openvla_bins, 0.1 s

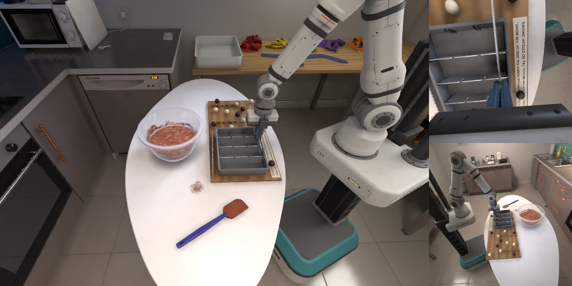R 178 -27 878, 0 72 69, 100 -2 2, 1. Base. Camera 688, 1 -73 -69

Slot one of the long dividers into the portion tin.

119 137 122 128 128 128 0 128 128 128
